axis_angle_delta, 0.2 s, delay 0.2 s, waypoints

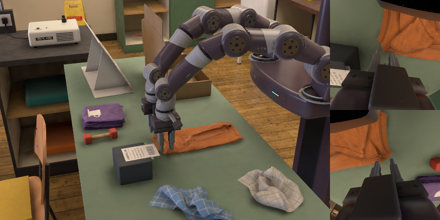R 567 -71 41, -1 0 -100, 100 -1 -1, 29. L 563 65 37, -1 1 -100, -100 -1 1, 26. Base. Camera 883 1223 815, -23 -85 -47, -96 27 -1

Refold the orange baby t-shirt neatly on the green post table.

right position: 0.0 0.0 -2.0; rotation: 0.69 0.47 -0.55 0.2
left position: 0.0 0.0 -1.7; rotation: -0.44 0.02 0.90 0.6
base: 0.0 0.0 0.0
